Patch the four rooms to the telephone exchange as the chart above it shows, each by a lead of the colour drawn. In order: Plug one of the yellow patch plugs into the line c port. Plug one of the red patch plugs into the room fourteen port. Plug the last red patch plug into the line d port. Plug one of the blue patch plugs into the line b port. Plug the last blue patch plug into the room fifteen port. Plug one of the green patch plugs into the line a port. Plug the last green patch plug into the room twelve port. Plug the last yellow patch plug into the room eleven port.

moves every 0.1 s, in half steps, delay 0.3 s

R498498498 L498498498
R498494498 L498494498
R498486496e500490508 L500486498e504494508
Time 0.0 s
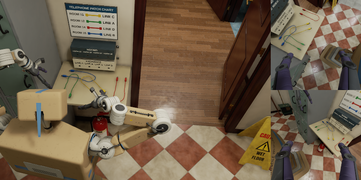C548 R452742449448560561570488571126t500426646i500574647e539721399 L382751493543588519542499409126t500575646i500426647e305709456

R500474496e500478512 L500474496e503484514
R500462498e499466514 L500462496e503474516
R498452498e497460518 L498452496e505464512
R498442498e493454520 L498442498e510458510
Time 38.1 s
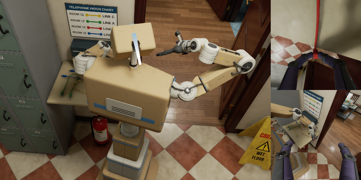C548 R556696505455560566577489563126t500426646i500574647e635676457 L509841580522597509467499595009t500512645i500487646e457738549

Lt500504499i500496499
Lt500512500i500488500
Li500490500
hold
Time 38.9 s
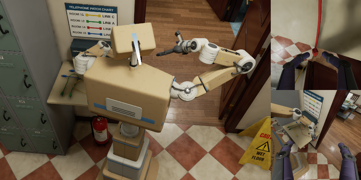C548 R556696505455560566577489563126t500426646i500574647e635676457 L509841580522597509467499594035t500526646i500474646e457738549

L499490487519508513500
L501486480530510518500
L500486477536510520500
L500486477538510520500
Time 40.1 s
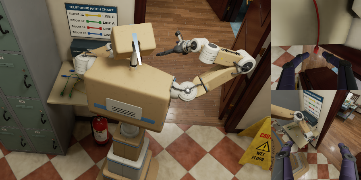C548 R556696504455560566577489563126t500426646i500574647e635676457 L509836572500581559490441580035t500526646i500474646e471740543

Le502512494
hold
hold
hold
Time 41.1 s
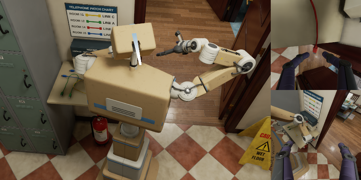C548 R556696505455560566577489563126t500426646i500574647e635676457 L508836572497576565498435576035t500526646i500474646e475744539

L494526521507510512500e504528478
L497520518505506505500e497520487
L496512514e495512495
L497504505e496506499
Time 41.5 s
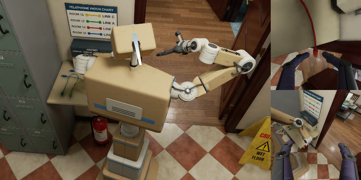C548 R556696504455560566577489563126t500426646i500574647e635676457 L508841575492571570515431571035t500526646i500474646e477750534

hold
hold
hold
Lt500496500i500504500
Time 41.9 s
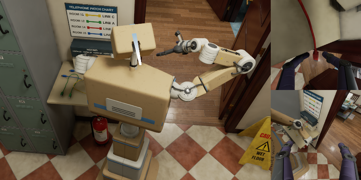C548 R556696504455560566577489563126t500426646i500574647e635677457 L508844578492570571517430570035t500526646i500474646e476752533

hold
Lt500496500
Lt500496500i500504500
Lt500496500i500504500
Lt500496500
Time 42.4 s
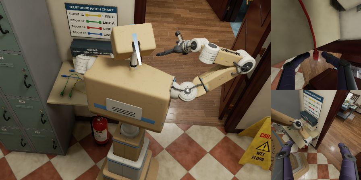C548 R556696504455560566577489563126t500426646i500574647e635677457 L508844578492570571517430570028t500522646i500477646e476752533

Lt500496500i500504500
Lt500496500i500504500
Lt500496500
Lt500496500i500504500
Lt500496500i500504500
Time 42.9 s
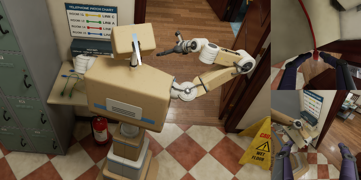C548 R556696504455560566577489563126t500426646i500574647e635677457 L508844578492570571517430570018t500517646i500482646e476752533

Lt500496499i500506498
Lt500486493i500521490
Lt500477487i500533480
Lt500475485i500536478
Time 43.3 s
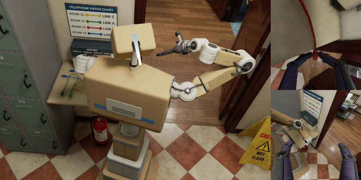C548 R556696504455560566577489563126t500426646i500574647e635677457 L508844578492570571517430570012t500513646i500484647e476752533

hold
hold
L496478499t500476487
L494458498
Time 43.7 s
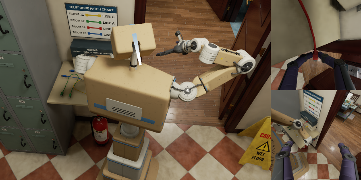C548 R556696504455560566577489563126t500426646i500574647e635677457 L508844578492570571517430570008t500511645i500486645e476752533

L488438499496498499500
L477430500490494497500
L451434504478488490500
L427446504467480483500
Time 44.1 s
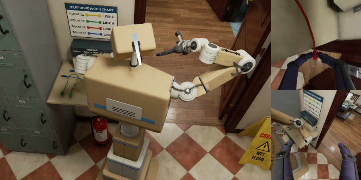C548 R556696504455560566577489563126t500426646i500574647e635677457 L508837577493570571517431571008t500511645i500486645e473748538

L414462504463472476500
L410474503462464471500
L417482501467458469500
L428488500473452470500
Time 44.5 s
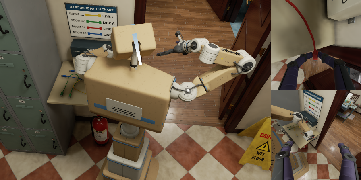C548 R556696505455560566577489563126t500426646i500574647e635677457 L498827578493581558504442582008t500511645i500486645e455739549

L435492502479444470500
L442496501483442469500
L446496500489440470500e429498488
L448496501493438471500e436498485
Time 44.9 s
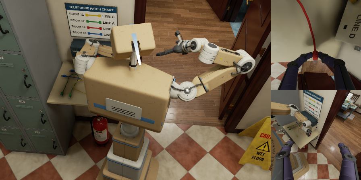C548 R555696505455560566577489563126t500426646i500574647e635677457 L482825578497593538467464587008t500511645i500486645e434736552

L451498499499434473500e439502482
L452498500501434471500
L454498501505436474500
L455500505509436475500
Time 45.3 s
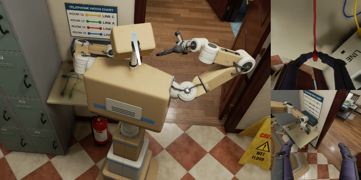C548 R555696505455560566577489563126t500426646i500574647e635677457 L471824578502595531427480565008t500511645i500486645e419736549

L464502518510442478500
L471506532509450482500
L483506541507472489500
L494506540
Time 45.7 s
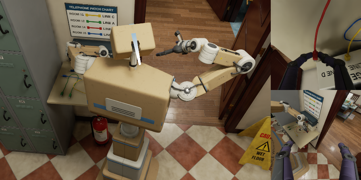C548 R555696505455560566577489563126t500426646i500574647e635677457 L462825580504593537403494525008t500511645i500486645e409738544

L502502525
L503498513500500500500
L501496504
L501498502
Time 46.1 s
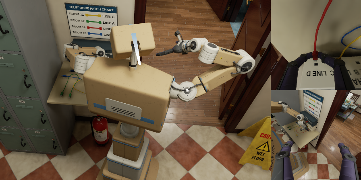C548 R555696505455560566577489563126t500426646i500574647e635677457 L460827588503591540400500508008t500511645i500486645e410739543

L500498500
hold
hold
L500500508501496490500
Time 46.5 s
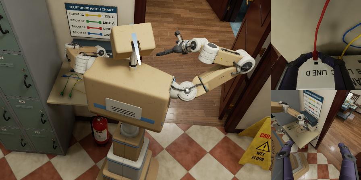C548 R555696505455560566577488563126t500426646i500574647e635677457 L460827589503591540400500508008t500511645i500486645e410739544

L499500518501494482500
L497498520500496485500
L497496518
L500496515
L503496513
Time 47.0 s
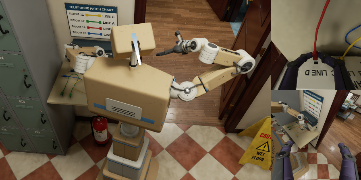C548 R555696505455560566577489563126t500426646i500574647e635677457 L460827592509591541400507505008t500511645i500486645e408739542

L503496511
L501496513
L500496515
L501496519
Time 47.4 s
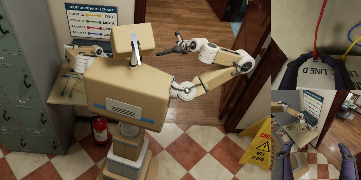C548 R555696505455560566577489563126t500426646i500574647e635677457 L460827595510591540401509505008t500511645i500486645e409739543

L501496519
L502496523
L502496523
L501496519
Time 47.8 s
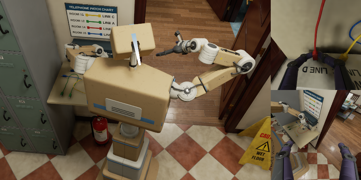C548 R555696504455560566577488563126t500426646i500574647e635677457 L460827597510591539401508506008t500511645i500486645e410739544

hold
hold
hold
L500496508
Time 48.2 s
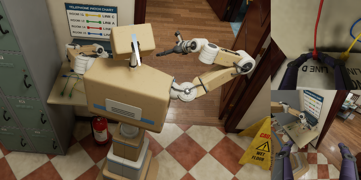C548 R555696504455560566577488563126t500426646i500574647e635677457 L460827598510592539401508506008t500511645i500486645e412739544

L499496498
L499496496e494494500
L500498494
L500496494
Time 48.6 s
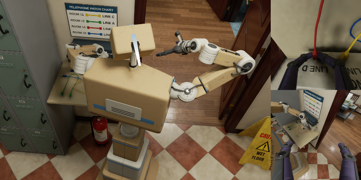C548 R555696504455560566577489563126t500426646i500574647e635677457 L460827598510591540400508505008t500511645i500486645e411739544

hold
L500498494
hold
Lt500481490i500528485
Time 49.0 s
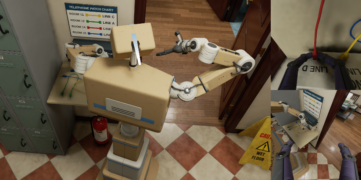C548 R555696505455560566577488563126t500426646i500574647e635677457 L460827598510591540401509505008t500511645i500486645e410738544

Lt500493497i500510496
Lt500501500i500499500
Lt500503500i500497500
Lt500505500i500496500
Lt500513500i500489500
Li500490501
Lt500508501i500494501
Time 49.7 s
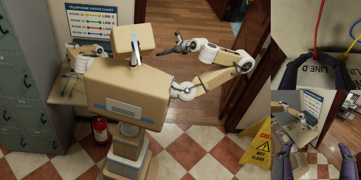C548 R555696505455560566577488563126t500426646i500574647e635677457 L460827597510591540401509505014t500514645i500484645e410738544

Li500498501
hold
L499494496
L498484483501500502500
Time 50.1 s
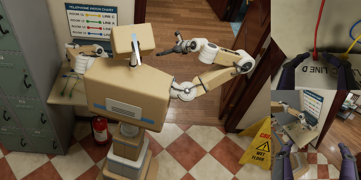C548 R555696505455560566577489563126t500426646i500574647e635677457 L460827597510591540401509505036t500527646i500474647e410738544

L497470470500500506500
L496458451499500510500
L493452438499500510500
L481454429500500508500
L471456422500498506500
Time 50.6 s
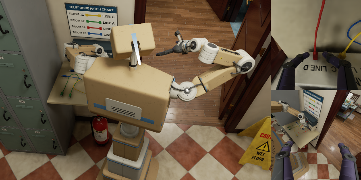C548 R555696505455560566577488563126t500426646i500574647e635677457 L460822592507591541400505505036t500527646i500474647e408736544

L456462416499496504500
L441466418499488502500
L420480442498472499500
L402492470496456499500
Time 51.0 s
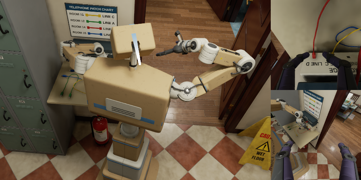C548 R555696505455560566577489563126t500426646i500574647e635677457 L456815579503591541400501505036t500527646i500474647e401733541

L396506502497446497500
L394512520499438498500e467482475
L395514529499436496500e476482479
L397512531501436496500
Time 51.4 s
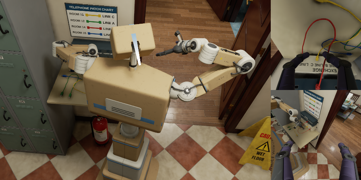C548 R555696504455560566577489563126t500426646i500574647e635677457 L438811570495591540402502483036t500527646i500474647e391729534

L397514531501438496500
L395514530503436497500
L394514532503436497500
L396514533503438497500
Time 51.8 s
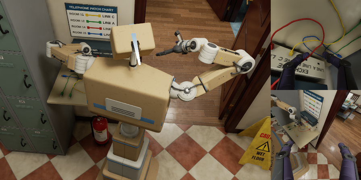C548 R555696505455560566577489563126t500426646i500574647e635677457 L417815576481592534419505442036t500527646i500474647e387726530

L399514531505438497500
L403516531504440499500
L412524527504446499500
L426532522504454499500
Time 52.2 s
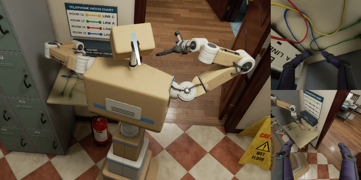C548 R555696505455560566577488563126t500426646i500574647e635677457 L395819583470592524452507413036t500527646i500474647e387727530

L453536513504472501500
L484534504
L501524498
L505514497500500500500
